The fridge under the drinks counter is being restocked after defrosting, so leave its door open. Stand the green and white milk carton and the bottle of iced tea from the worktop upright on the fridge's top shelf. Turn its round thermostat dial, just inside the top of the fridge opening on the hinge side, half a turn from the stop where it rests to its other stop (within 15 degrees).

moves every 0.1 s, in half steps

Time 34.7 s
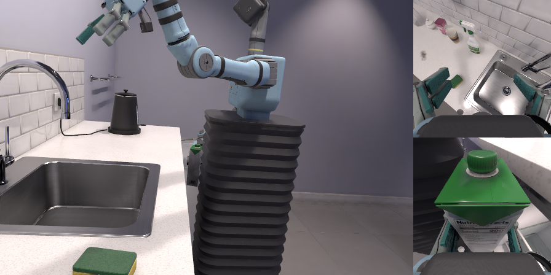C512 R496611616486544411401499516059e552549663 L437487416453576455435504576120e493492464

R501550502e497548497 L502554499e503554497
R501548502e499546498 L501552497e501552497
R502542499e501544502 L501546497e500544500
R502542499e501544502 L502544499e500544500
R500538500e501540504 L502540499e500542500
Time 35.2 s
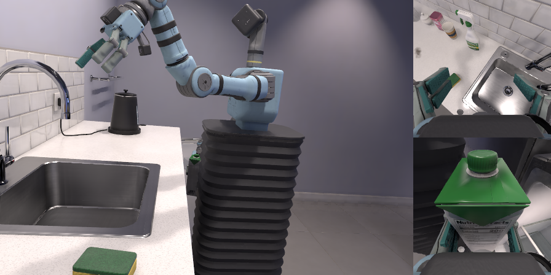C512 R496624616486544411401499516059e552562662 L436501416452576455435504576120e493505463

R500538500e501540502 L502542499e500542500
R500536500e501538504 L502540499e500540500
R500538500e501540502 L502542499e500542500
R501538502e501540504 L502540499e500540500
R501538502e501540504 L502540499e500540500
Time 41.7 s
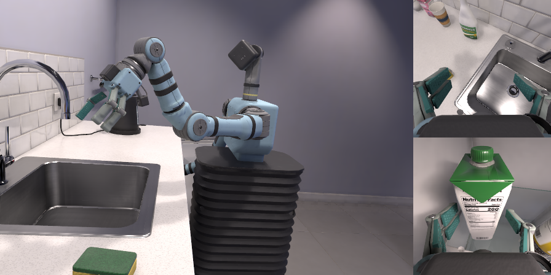C512 R420661626415545472469500595095e521606637 L437530416452576455435504576120e493535464

R599484539501504502500
R594476543498506501460
R589466547498510501460
R583456554497512503460
R574450557498516505462
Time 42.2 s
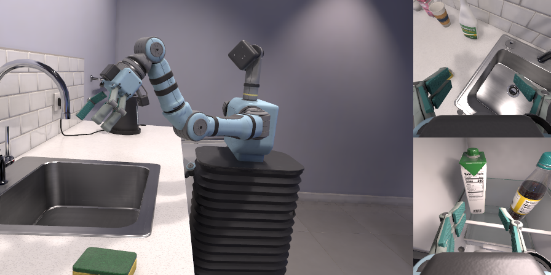C512 R444655639413545478476501597059e547601652 L437530416452576455435504576120e493535464

R566448560496518506500
R552450551496516506500
R534458538496512506500
R526464535498510505500
R527466537498512505500
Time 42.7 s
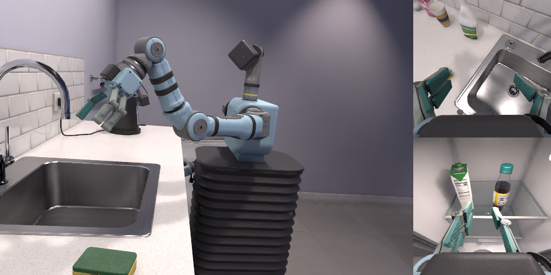C512 R457645652410542487487503599040e559587666 L437530416452576455435504576120e493535464

R535460551495514508500
R543452567492516512500
R545446577491516516500
R543446584488514520500
R538452588486512525500
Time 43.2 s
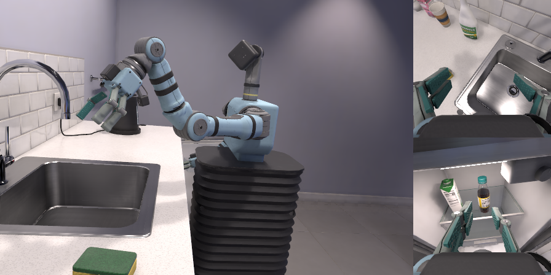C512 R468633669406534495498510599040e559567681 L437530416452576455435504576120e493535464

R537454591484510525500
R531458593482506526500
R521462593482504526500
R503474585481504524500
R483484577480504521500
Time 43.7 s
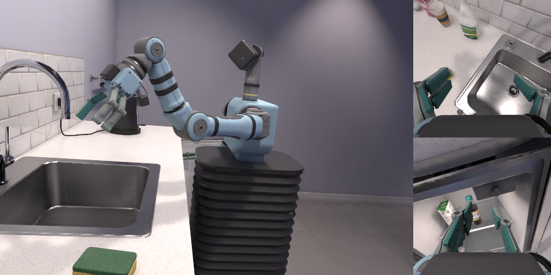C512 R474623692401514494498526597040e556561684 L437530416452576455435504576120e493535464

R467498553483504513500
R457506532490504506500
R467508515
R487504505498504501500 L499500498
hold
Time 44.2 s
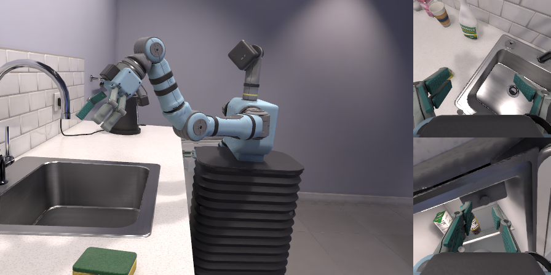C512 R467624699400507494497534594040e553571680 L436530416452576455435504576120e493535464

hold
R482504503
R464506505
R453506507
R458506503
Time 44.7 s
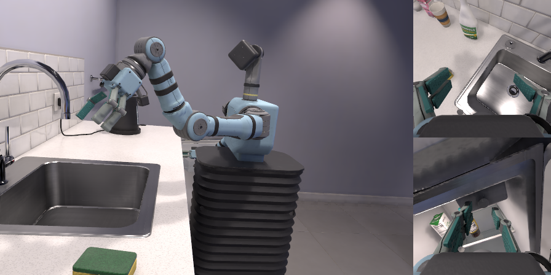C512 R461624700400507495497534594040e550575679 L437530416452576455435504576120e493535464

R461504500
R463502499
R472500500
R484500502500500500493
R493498503
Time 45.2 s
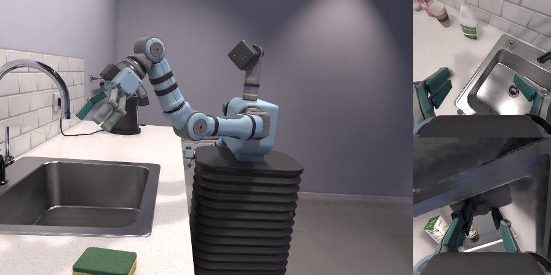C512 R453625700400507495497534594040e545579677 L437530416452576455435504576120e493535464

R498496501
R500496500
hold
hold
R500500500500500500490
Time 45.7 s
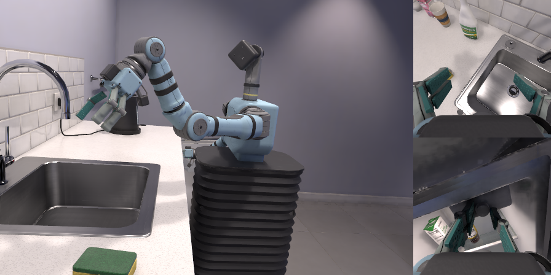C512 R453624700400507495497534594033e545579677 L437530416452576455435504576120e493535464

hold
hold
hold
R500498500500500500492
hold
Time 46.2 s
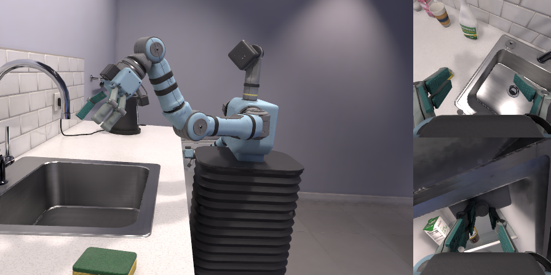C512 R453625700400507495498534594028e545579677 L437530416452576455435504576120e493535464

hold
hold
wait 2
R499498498
hold
hold
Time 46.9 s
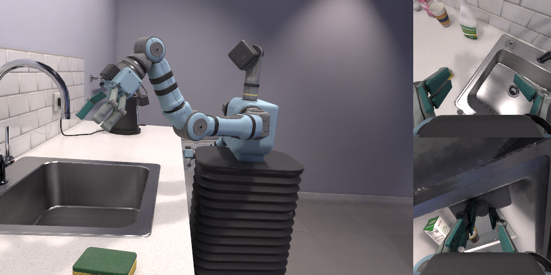C512 R453625700400507495498534594028e545578678 L437530416452576455435504576120e493535464

hold
R501496497478502500500
R501496497452504499500
R500498500421506496500
R500498500400508496500
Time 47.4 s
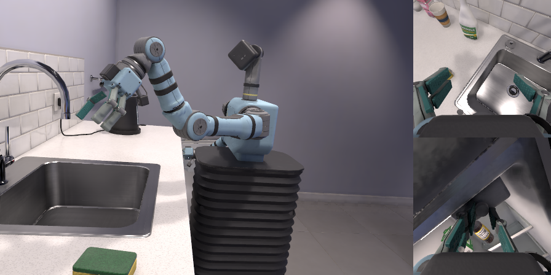C512 R453624700400507494501569572028e545578678 L437530416452576455435504576120e493535464

R500498500391510495500
R500498500388510494500
R501500502384508493500
R501500502391508495500
R501502502416506498500
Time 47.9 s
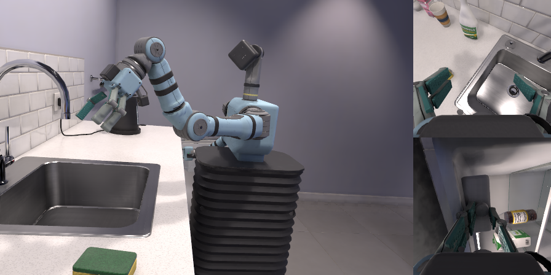C512 R453624700400508495508598484028e545578678 L437530416452576455435504576120e493535464

R501502502444504498510
R500502500472502500504
R503502501
R520500501500502500500
R537498501506500500509
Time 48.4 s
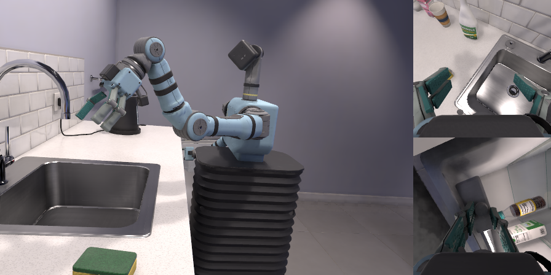C512 R456624700400507495509594466032e546578678 L436530416452576455435504576120e493535464

R530496501539498502500
R511498502577494505500
R500500500599492507500
R500500500603492505500
R500498500601494506500
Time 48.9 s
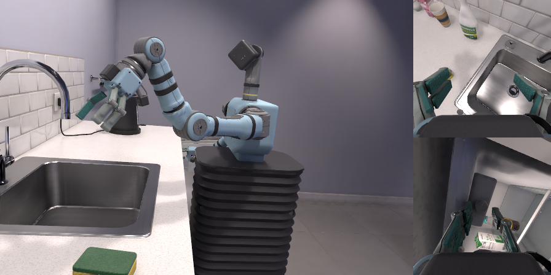C512 R458624701400507495505593537041e548576679 L436530416452576455435504576120e493535464

R500498500601494506500
R500500500601492506500
R500500500596492504500
R497504499576496503500
R492506497548498503500
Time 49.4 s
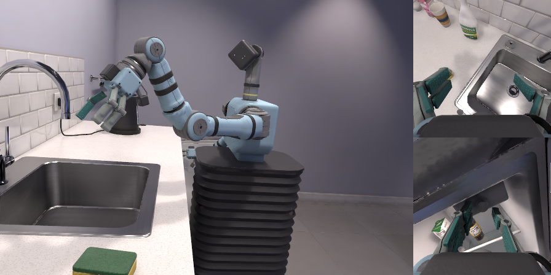C512 R458624700400507495498540592041e548576679 L437530416452576455435504576120e493535464

R484506498524498501500
R478502498
R478500500
R485498499500500500493
R492498501
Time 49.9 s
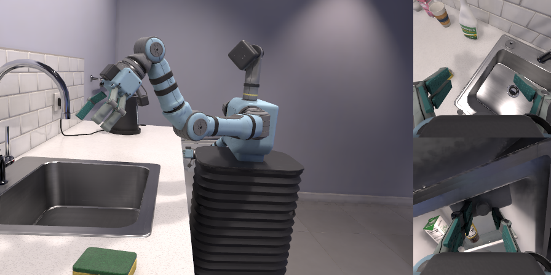C512 R453625700400507495497533594038e545579677 L436530416452576455435504576120e493535464

R496496501
hold
hold
hold
R502500499498500501489
hold
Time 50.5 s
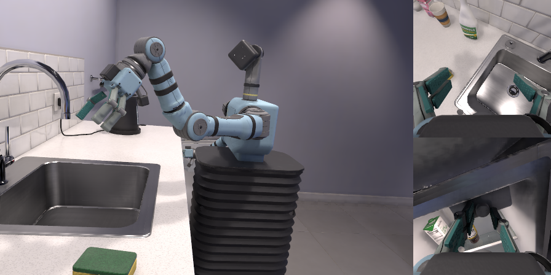C512 R453624700400507495497534594034e545578678 L437530416452576455435504576120e493535464

R500500500
R499498498500500500500
hold
R501498497500500500493
R501498497489500500500
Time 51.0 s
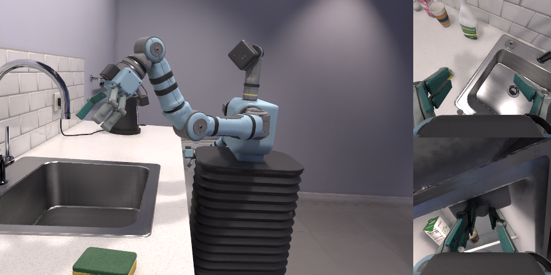C512 R453624700400507495498534594028e545578678 L436530416452576455435504576120e493535464

R499498498468502500500
R499498498439504498500
R499498498411506496500
R499498498395508493500
R500498500388508494500
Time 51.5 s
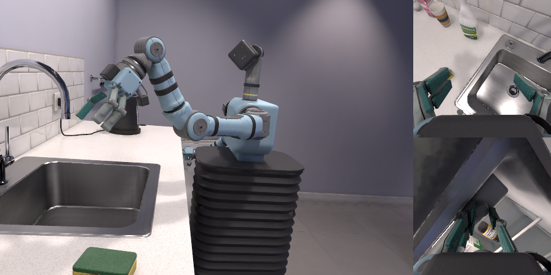C512 R453624700400507495502581558028e545578678 L437530416452576455435504576120e493535464

R500500500388508494500
R500500500386508494500
R500500500402508497500
R500502500435504497504
R500502500463502499500
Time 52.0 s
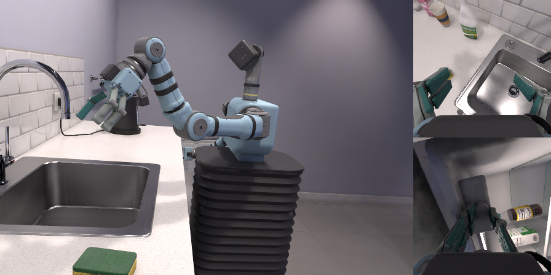C512 R453624700400507495508597476028e545578678 L437530416452576455435504576120e493535464

R500502500480502499500
R500502500489502500500
hold
hold
R500500500500500500500
hold
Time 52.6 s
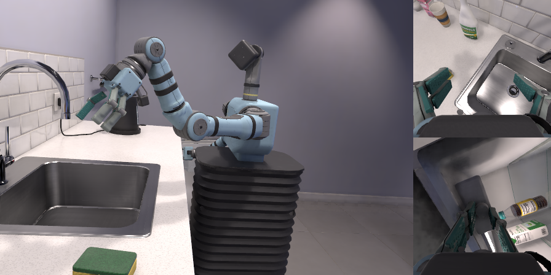C512 R453624700400507495508593465028e545578678 L437530416452576455435504576120e493535464

hold
hold
R500500500500500500510
R500500500500500500504
hold
R515500501
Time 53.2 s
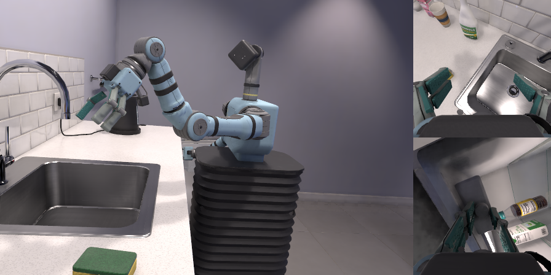C512 R453624700400507495508593465032e545578678 L437530416452576455435504576120e493535464

R535500502502502499500
R558500501
R573498500500500500540
R583498487498498501540
R587500471497496499540
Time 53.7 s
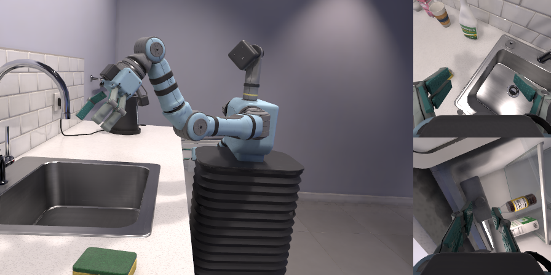C512 R468624700400508495509593465047e554571680 L437530416452576455435504576120e493535464

R588510468499494496540
R590522478500494494540
R586528488500494494535
R582532496502494493500
R573530500503494492500
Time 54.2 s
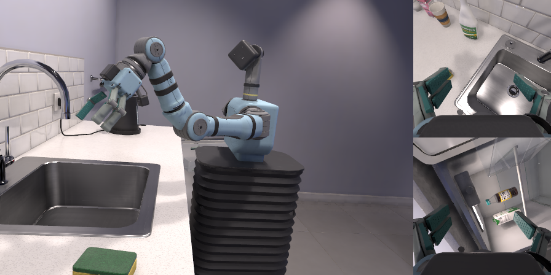C512 R490629695401514492516593466120e564568678 L437530416452576455435504576120e493535464

R562526500503496492500
R539516500
L500500500
hold
hold
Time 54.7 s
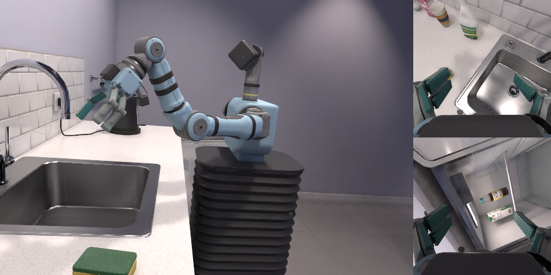C512 R499633695402517490519593468120e567569676 L437530416452576455435504576120e493535464

hold
hold
hold
R500502500
hold
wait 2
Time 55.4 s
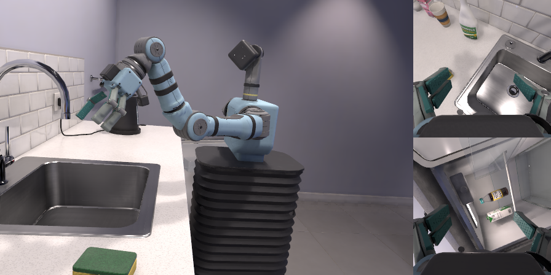C512 R499633695402517490520593468120e567570676 L437530416452576455435504576120e493535464

hold
hold
hold
hold
hold
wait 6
